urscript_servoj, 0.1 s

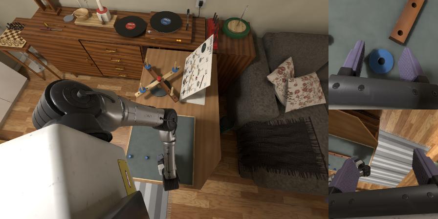R joints 89 46 -81 98 90 -98 52, 545 -252 513, 0 0 -100, 0 -100 0, 94. L joints 38 2 -123 82 42 -108 9, 201 86 39, 14 72 -68, 98 -19 0, 61. Torso joints 543. Base. Head 66 68. Camera 183 52 907, 15 35 -92, 91 -41 0
servoj([1.5537, 0.8108, -1.4202, 1.7109, 1.5776, -1.7095, 0.8998]) # right
rq_move(0) # right
servoj([0.6658, 0.0423, -2.1495, 1.4225, 0.7379, -1.8833, 0.1569]) # left
rq_move(91) # left
set_torso([0.543])
set_base([0.000, 0.000, 0.0000])
set_head([1.1505, 1.1809])

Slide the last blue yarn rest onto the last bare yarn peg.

servoj([0.6551, 0.0365, -2.1533, 1.3928, 0.7278, -1.8619, 0.1466]) # left
set_base([0.000, 0.000, -0.0003])
set_head([1.1486, 1.1810])
